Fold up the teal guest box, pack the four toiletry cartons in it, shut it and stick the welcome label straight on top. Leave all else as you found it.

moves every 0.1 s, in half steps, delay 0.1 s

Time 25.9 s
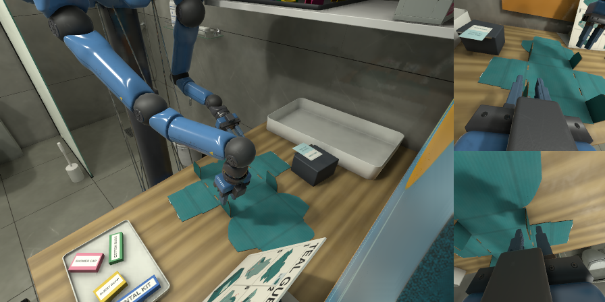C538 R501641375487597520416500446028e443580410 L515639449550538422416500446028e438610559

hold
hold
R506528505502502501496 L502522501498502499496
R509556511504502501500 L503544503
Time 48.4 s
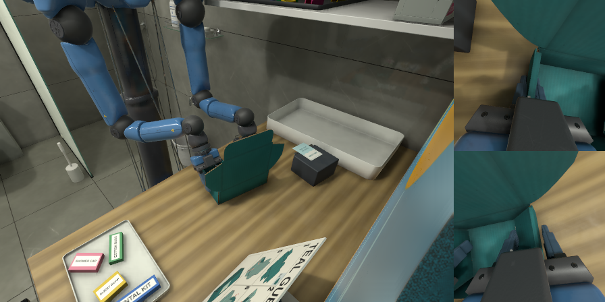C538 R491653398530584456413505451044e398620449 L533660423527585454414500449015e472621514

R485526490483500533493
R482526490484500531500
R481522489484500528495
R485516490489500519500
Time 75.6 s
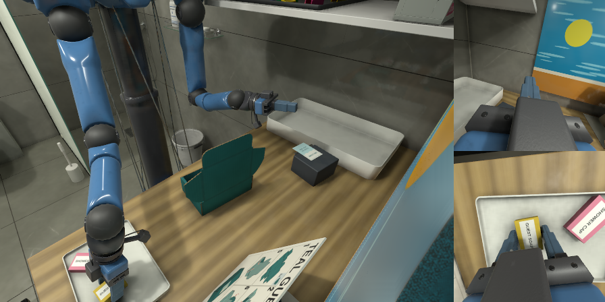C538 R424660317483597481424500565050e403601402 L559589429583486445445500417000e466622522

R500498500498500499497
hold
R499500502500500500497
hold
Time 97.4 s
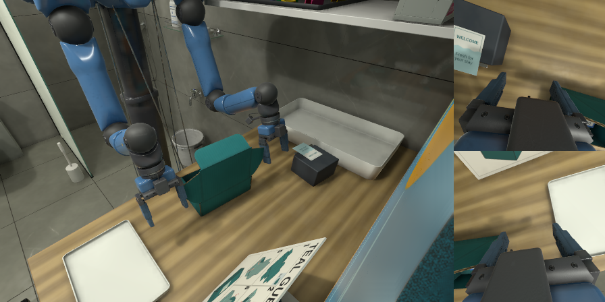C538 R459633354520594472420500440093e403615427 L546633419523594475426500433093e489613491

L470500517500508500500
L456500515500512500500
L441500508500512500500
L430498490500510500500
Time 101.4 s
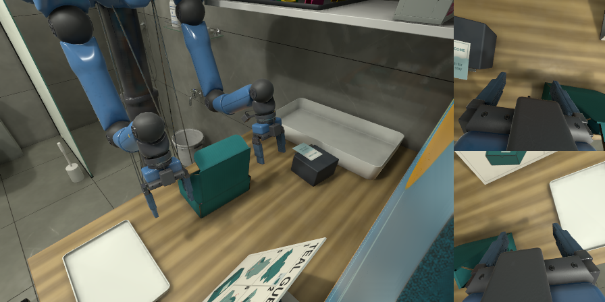C538 R463628357518594471416500446094e407613426 L540628411520594472420500440094e490610486

hold
hold
hold
R515500507500496500500 L484498497500498500500
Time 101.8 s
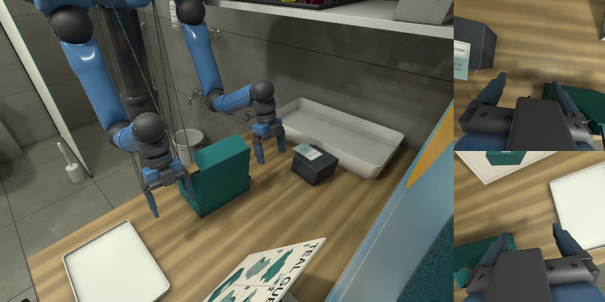C538 R463628357518594471416500446094e407613426 L540628411520594472420500440094e490610486

R533500517501494498500 L471498494501494498500
R533498526 L465500491
R523498528498498499500 L465500491498498499500
R509500526488500492500 L472500499487500491500
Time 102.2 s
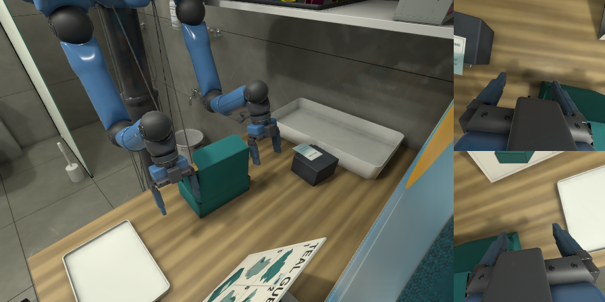C538 R468628360520594472417501444093e409613427 L535628410522594473422501438093e487611486

R493500523476500482500 L480500512476500482500
R489502525471500478500 L479502516471502478500
R489502525468500478500 L480504514470500477500
R492504522467500480500 L481506513470500477500
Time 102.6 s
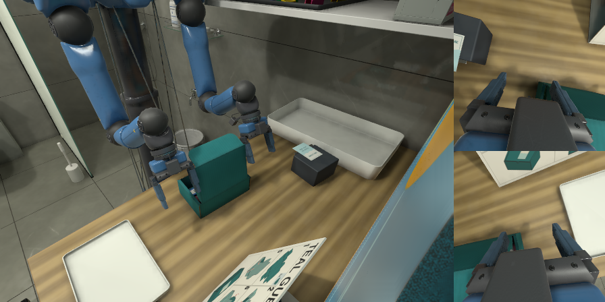C538 R467628365530586459417502444092e400618437 L531628412531586459422499438093e480617496

R493506520468500478500 L481508513471500475500
R493508520468498478500 L482510511470500474500
R493510520468500478500 L482512511470500474500
R493510520467500477500 L484514513471500475500
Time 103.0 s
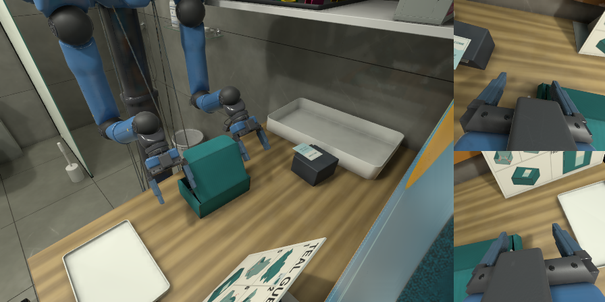C538 R464629369543568440418503443092e384622452 L528629416545567441422498438092e469622515

R494512519467500477500 L485516511471500475500
R494512519468500478500 L485516511470500477500
R494514519470500480500 L485518511470500477500
R493522520476500485500 L484526513477500481500
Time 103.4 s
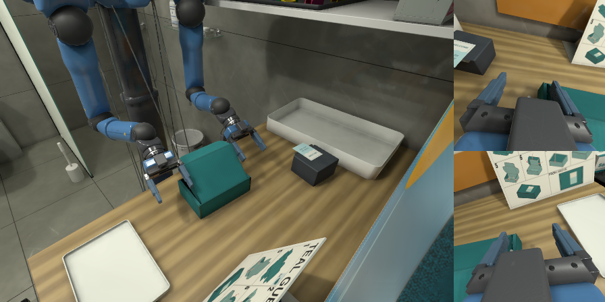C538 R462632372553543427418503443093e369621465 L526631419555543428421497438093e461621532

R492532522483500489500 L483534514486502485500
R496534520492498494500 L482536511
R500530516 L486532507
R502520510 L490520502500500500500
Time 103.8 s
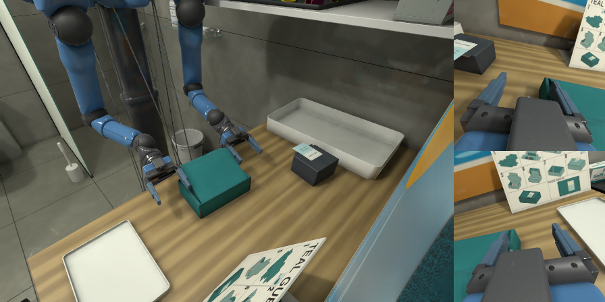C538 R459638376557527422419504442092e362619470 L523638423558528423421497439092e457620541

R500506503499500502493 L497506500500500500493
R486494485 L519494508
R471486470503500503500 L537482518502498501500
R481490470513496506500 L527474515498494512500
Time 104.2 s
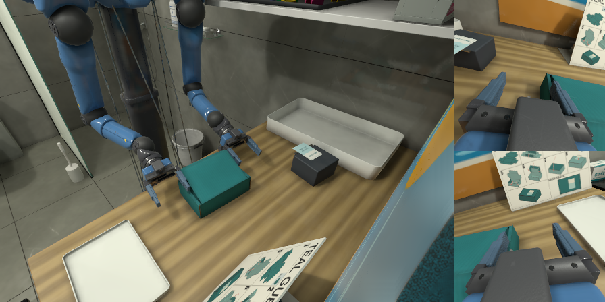C538 R458639375557527422419503442094e362619471 L524639424558528423421497439094e456620542

R506494481522492508500 L505468504495490525500
R520498488528488511493 L495464496494488532493
R523500491531484510500 L492462494493488533500
R525498490531484510493 L492464494493488533493
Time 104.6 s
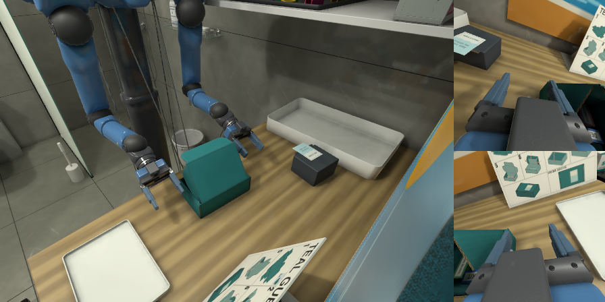C538 R457638371559542431422508438078e368620469 L527633426558535426426483435078e456620540

R525498490531486513500 L492464494496488533500
R523500491531486513493 L491462495496488533493
R522500490532486512500 L491460495494488535500
R522500490531484510493 L493460496494490535493
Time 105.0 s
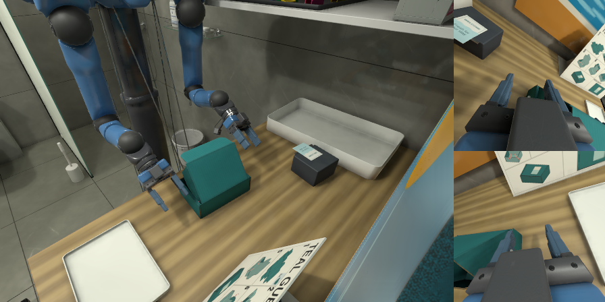C538 R463638368561561450429516432064e379622459 L525624425554546429440462430064e460621535

R522500490531484510500 L494460495496490533500
R522500490532486512493 L492460494497488534493
R522498490531486513500 L491458495497488534500
R522500490531486513493 L491456495500490534493
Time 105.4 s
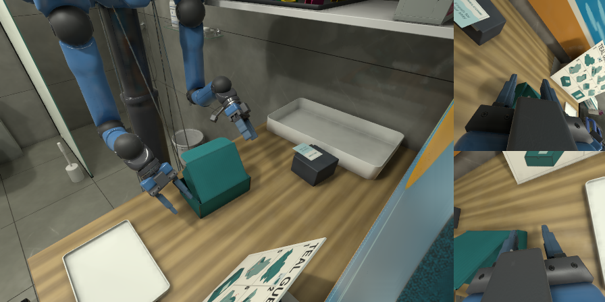C538 R468638366560575474435528429050e390621443 L523615424546557432459445427050e464622525

R522500490529486512500 L490456494500490534500
R528502495529486512493 L470468483497492534493
R537508503528486511500 L448486469493492533500
R557520517526488509493 L434494460490492533500
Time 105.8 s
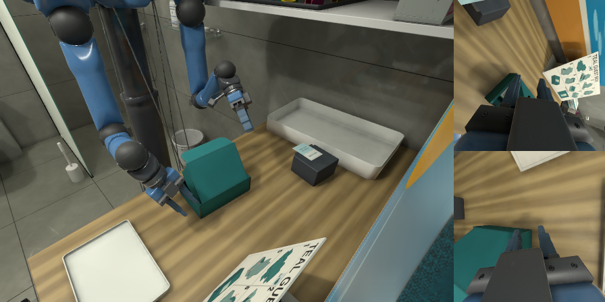C538 R473638364554584499440538430036e400616427 L519607421534566434480436426036e471621512

R573530528522490508500 L427498459490492533500
R562538532515492505493 L427500459493492533500
R540542527507496501500 L429500457493492533500
R520530517502500501493 L429498457494490535500
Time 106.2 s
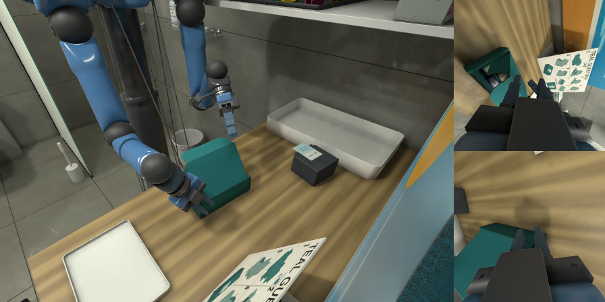C538 R487645369548586518443546432022e409610420 L504606412521569431503429430036e471620507

L427498459497490534500
R497500500500500500494 L426498458500490534500
L426500458500488534500
R500500500500500500497 L429500457503488534500
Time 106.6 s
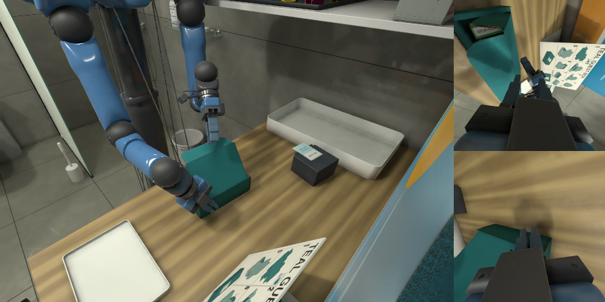C538 R489648371548586519443546432008e410610421 L487606403508571430527431433036e470619500

L432498460504488532500
L455498475503492521500
L484500491501498508500
hold
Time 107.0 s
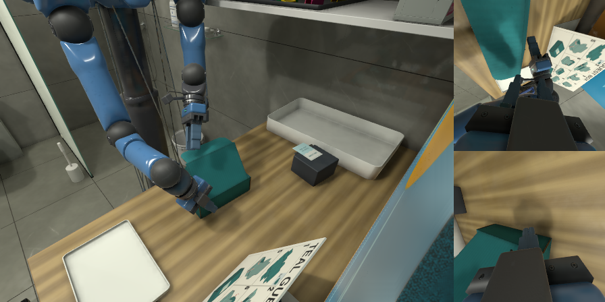C538 R489649371548586519443546432000e410610421 L473606394498574432547441434036e468617492

hold
L502498501500500500500
hold
R496500502 L496508505
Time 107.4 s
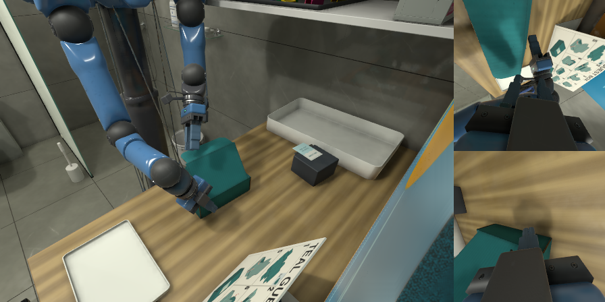C538 R489648371548586519443546432000e410610421 L473606394498573432548441435036e469617492

R489500507500502497500 L484532518
R487498510 L475546529
R491498508498502499500 L478542529
L482540524
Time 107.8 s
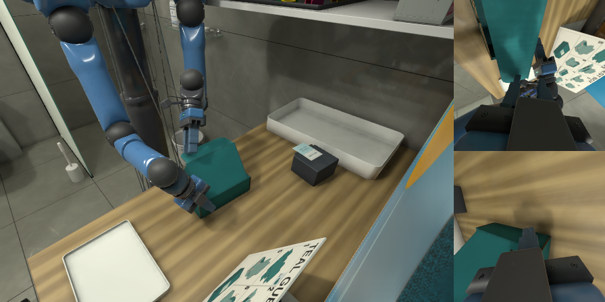C538 R488649372549585518443547433000e408612423 L471612397498574432548441434036e467619499

L482554524
L486558520
R501500498 L496544507
L504528495
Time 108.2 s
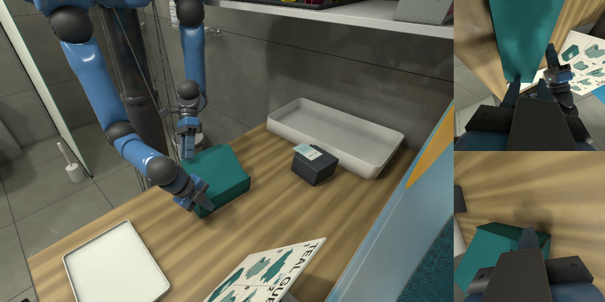C538 R487648373549585517442547433000e408612423 L467623403498573432548441435036e466621511

L508518488
L510514485
L511514483
L508522488
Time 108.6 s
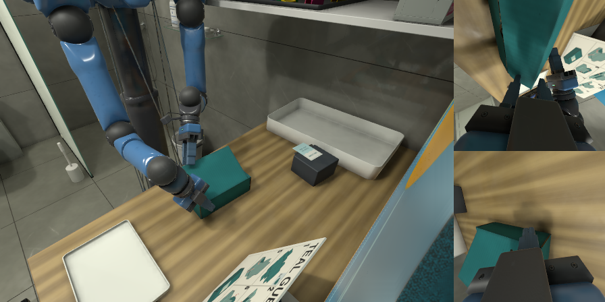C538 R487648373549585517442547433000e408612423 L468628401497574432548441435036e466621511

L501540498
L496546505
L495536506
L496522505499500502525
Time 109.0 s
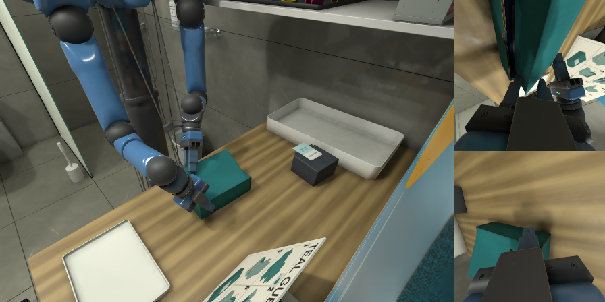C538 R488648372549585517442547433000e408612423 L469635400497574433548442434036e466622514

L500510500
L501504498498500499500
hold
hold
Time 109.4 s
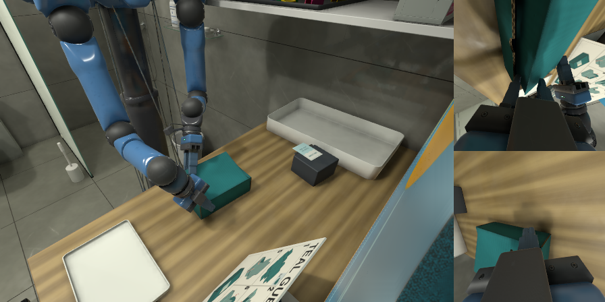C538 R488648372549585517442547433000e408612423 L468638401497573432548442435036e466622516

hold
hold
hold
L496498505
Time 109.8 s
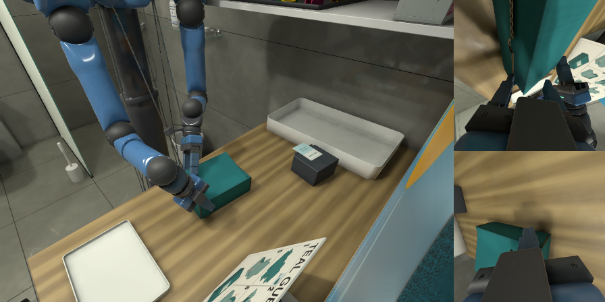C538 R487648373549585517442547433000e408612423 L468638401497573432548441435061e466622516

L488496514
L486504520
L490526515
L494540508
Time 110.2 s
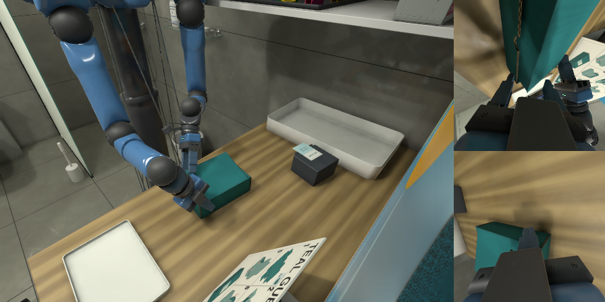C538 R487648373549585518442547433000e408612423 L466639404497573432548441435061e465622520

L496540505
L497534503
L499528502
L500520503
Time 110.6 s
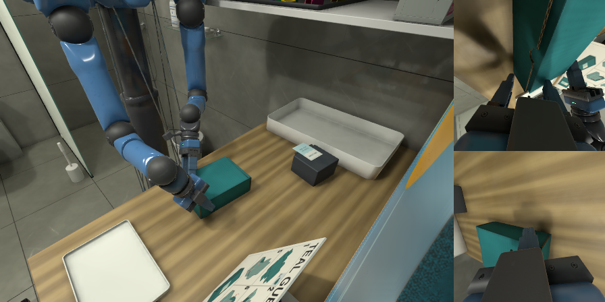C538 R487648373549585517442547433000e408612423 L465646404497573432548441435062e465622522

hold
L500502500
L500502500
hold
R501486498500500500526 L502492501
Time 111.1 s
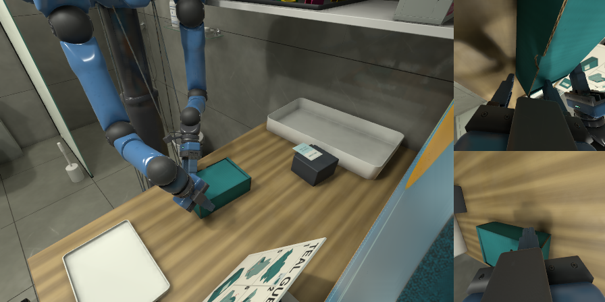C538 R487648373549585517442547433000e408612423 L465649405498573431548441435062e465622523

R504448493499502502500 L504466501
R499430492493506505500 L507440498
R482448500487512510500 L508434499
R467470511480518514500 L520442507497500497493
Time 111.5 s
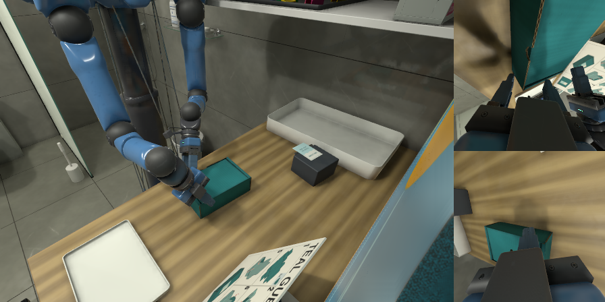C538 R488639371548587514440544433001e410611422 L466642405497573432548441435061e465622521

R463478513476522516500 L554464523490498494500
R463480513474522515500 L583486539485496490500
R461480514474520515500 L594492544483496486500
R470482511480518514500 L596492542483492483493
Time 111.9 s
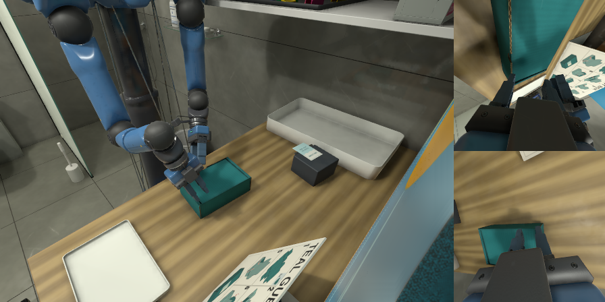C538 R480634374539592492426525438026e406615430 L477634409501569427546435439054e465622526

R485492505489510509500 L594492541483490483500
R496498499 L593492539484488481493
L594494541487486478500
L596494542487486478493
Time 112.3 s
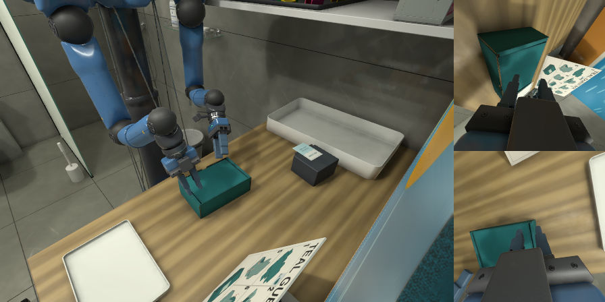C538 R475631375531593480420514442026e405616434 L498632419515558420540422451040e460621536

L594498544489488482500
L592504547490492484497
L589512547492494488500
L587516546491494489500
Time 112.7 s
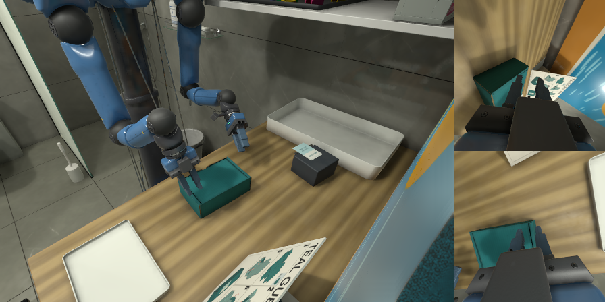C538 R475631375531593480420514442026e405616433 L519631429529547417532413462030e453620538

L587514546489494488500
L587514546488494487500
L587514546486494485500
L589514547486492483500
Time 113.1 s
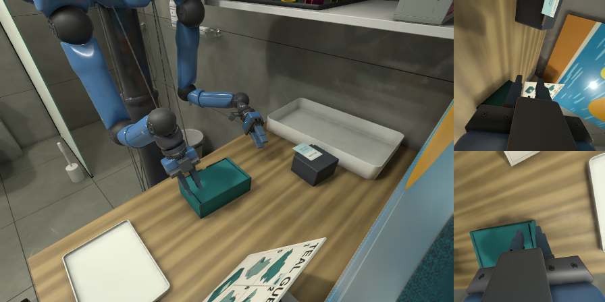C538 R475631375531593480420514442026e405616433 L539635439536537415525408470030e451620532

L589514547486490483500
L589514547486488483500
L589514547486488480500
L574512540489488482500
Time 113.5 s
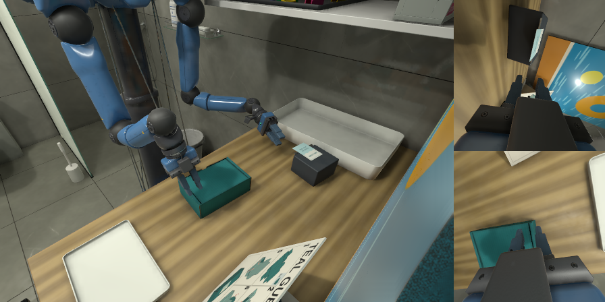C538 R475631375531593480420514442026e405616433 L561639451547520414513402484030e459622525

L537506521495492490500
hold
hold
L498498499
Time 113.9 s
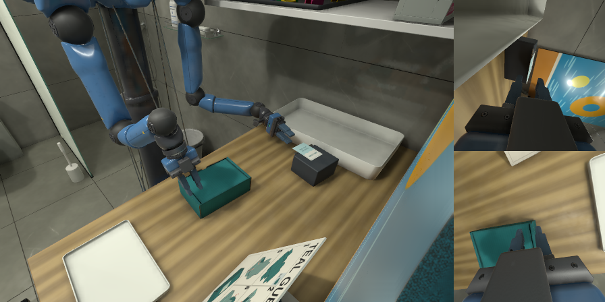C538 R476631375531593480420514442026e405616433 L569640455552514416508401488030e461622524

hold
L501500498500500500494
L514502480500502500500
L529506459
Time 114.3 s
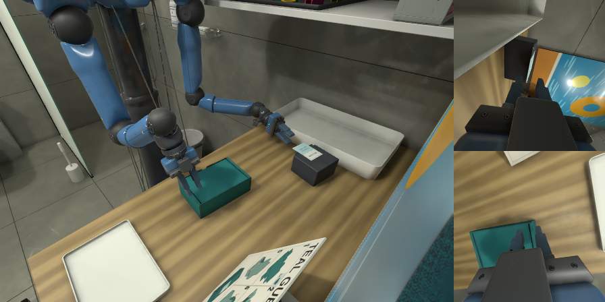C538 R475631375531593480420514442026e405616433 L569640455552514416508401488030e462622524

L537508447500502500500
L537508447500502500500
L524504465
L508500488
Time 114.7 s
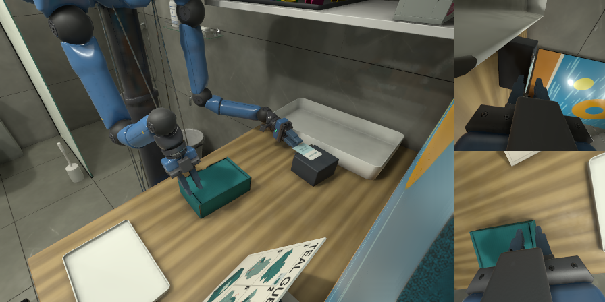C538 R475631375531593480420514442026e405616433 L576641445551514415507401488024e472622520

hold
L497498503500500500493
L499500502
hold
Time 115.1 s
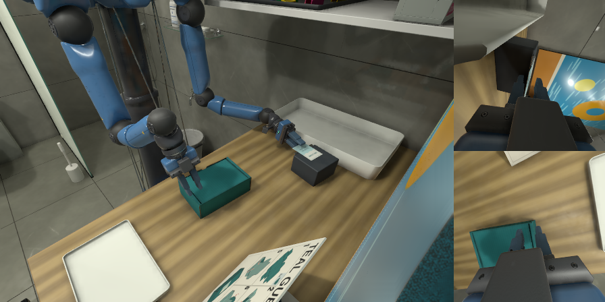C538 R475631375531593480420514442026e405616433 L577641443551514415507401488024e474622520

hold
L500500500500500500493
hold
L499498502500500500497
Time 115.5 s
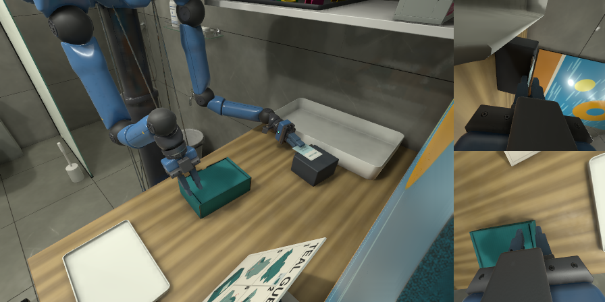C538 R476631375531593480420514442026e405616433 L578642443551514415507401488010e474622520

hold
L500500500500500500497
hold
hold
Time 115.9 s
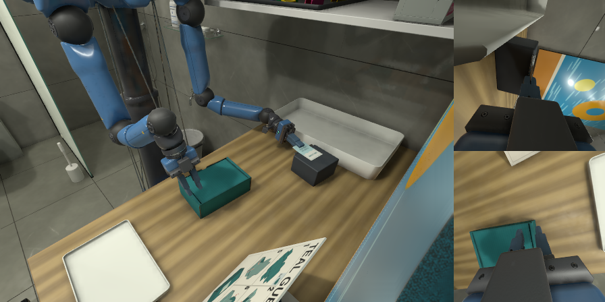C538 R475631375531593480420514442026e405616433 L577642443551514415507401488000e474622520

hold
hold
L500496500
L500488500
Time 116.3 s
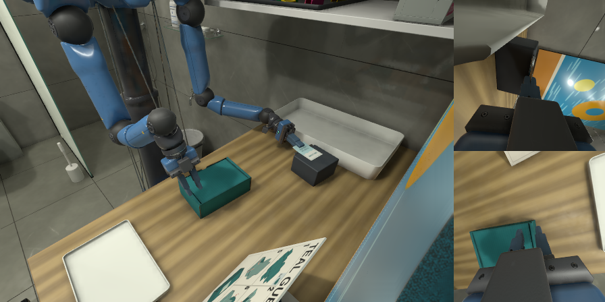C538 R475631375531593480420514442026e405616433 L577642443551514415508401489000e474622520

L491456513
L478424529
L450438512495496496500
L422474481489494491500
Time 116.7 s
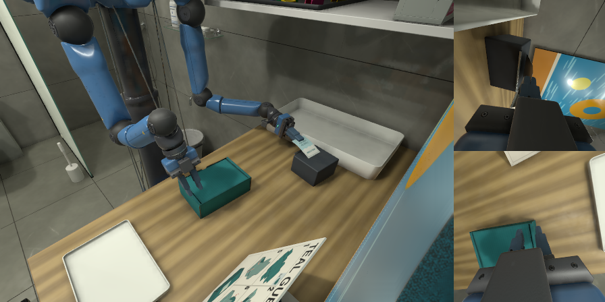C538 R476631375531593480420514442026e405616433 L575633446551514415507401488000e470622521

L408494463488494492500
L404500458490494494500
L403502457491494495500
L404502458493496496500
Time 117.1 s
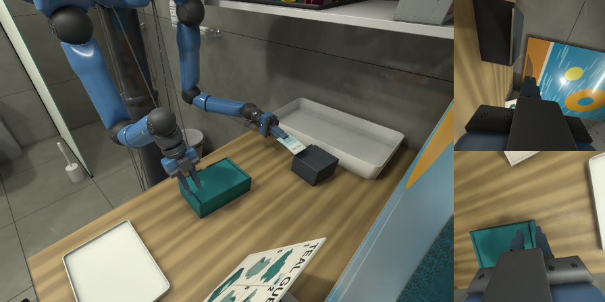C538 R475631375531593480420514442026e405616433 L556629440555505417503400496000e455621529

L405500461
L403500459498502499500
L402498458
L403498457500502500500
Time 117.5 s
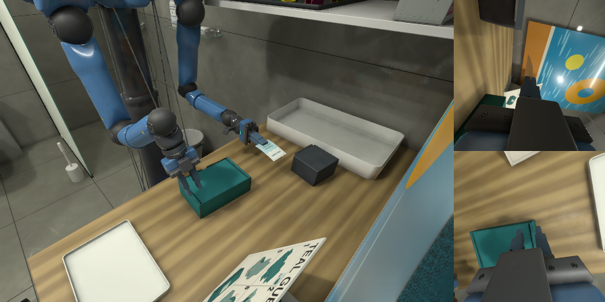C538 R475631375531593480420514442026e405616433 L535629431557501418501400499000e451619540

L403498457503504503500
L402500458506506502500
L402500458506504502500
L403498457506504505500
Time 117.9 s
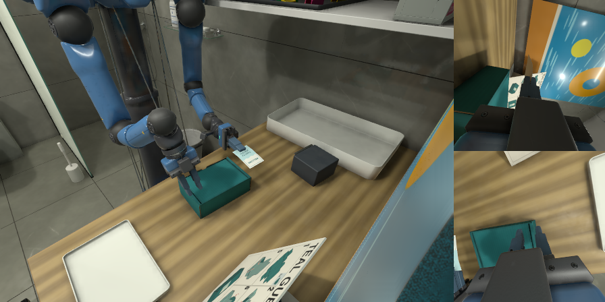C538 R475631375531593480420514442026e405616433 L513630421555504417502400497000e459619546

L403500457509504505500
L403502457510502506500
R505502504 L410516455509502505500
R512502510 L421536454
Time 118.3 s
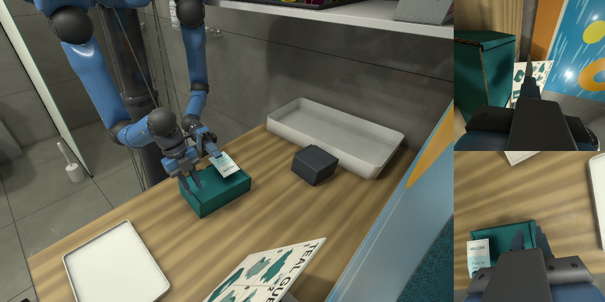C538 R475631375531593480420514442026e405616433 L491630412554511416506401491000e467620540

R511500509 L451530468502500501500
L483510489
hold
hold
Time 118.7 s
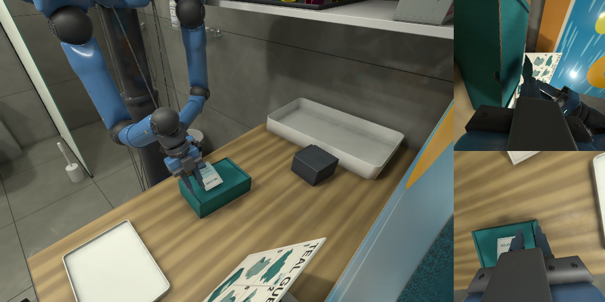C538 R477632376531593480420514442026e406616434 L480635405553514417507401488000e467622531

hold
hold
hold
hold
